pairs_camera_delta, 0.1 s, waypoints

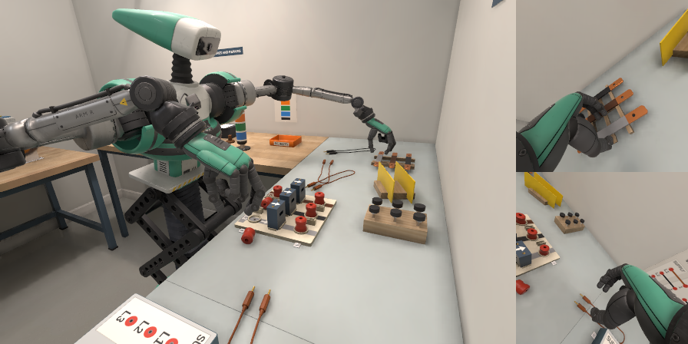R -42 58 485, 5 93 36, 99 1 -17, 38, tips 15 20 124, 23 73 126, 6 74 125, -10 40 66, -21 39 60. L 513 -92 1158, 5 94 35, -88 -12 46, 39, tips 15 -20 124, 24 -74 125, 6 -74 125, -10 -40 66, -21 -39 59. Base. Camera 1216, -6 -93 -36

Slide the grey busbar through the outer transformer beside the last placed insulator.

R: position x=-1 y=+0 z=+0 rotation rx=+0.0 ry=-0.4 rz=-0.2 grip=+1 thumb thumb_x=+0 thumb_y=-1 thumb_z=+0 index index_x=+1 index_y=+0 index_z=+0 middle middle_x=+0 middle_y=+0 middle_z=+0 ring ring_x=+0 ring_y=+1 ring_z=+0 little little_x=+0 little_y=+0 little_z=+0 | L: position x=+9 y=-1 z=+8 rotation rx=+0.5 ry=+1.1 rz=-0.1 grip=+1 thumb thumb_x=+0 thumb_y=+0 thumb_z=+0 index index_x=+0 index_y=+0 index_z=+0 middle middle_x=+0 middle_y=+0 middle_z=+0 ring ring_x=+0 ring_y=+0 ring_z=+0 little little_x=+0 little_y=+0 little_z=+0 | base forward=+0 left=+0 turn_left=+0.0
